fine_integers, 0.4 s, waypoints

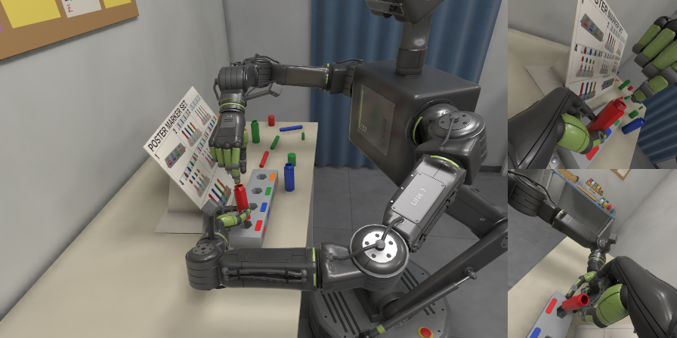R 479 90 189, 1 18 -98, 38 91 17, 25, tips 15 19 125, 15 75 126, 7 43 74, -10 40 66, -21 39 59. L 492 110 94, -78 -56 -29, -60 79 9, 11, tips 22 -29 125, 15 -64 126, 6 -45 63, -10 -43 56, -22 -41 51. Base. Camera 544 728 599, -13 -84 -53, -98 20 -8
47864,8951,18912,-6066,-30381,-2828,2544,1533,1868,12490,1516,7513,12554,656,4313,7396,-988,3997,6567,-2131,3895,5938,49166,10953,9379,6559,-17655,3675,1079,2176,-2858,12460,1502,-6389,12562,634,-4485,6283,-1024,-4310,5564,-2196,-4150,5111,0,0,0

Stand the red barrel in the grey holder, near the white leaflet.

47879,8836,18999,-6073,-30374,-2825,2525,1515,1861,12444,1516,7534,12557,656,4316,7390,-994,4009,6618,-2128,3948,5967,49132,10764,9440,6571,-17665,3663,0,2034,-4169,12086,1721,-4875,12079,626,-4444,6320,-1042,-4320,5614,-2126,-4083,5126,8,2,4
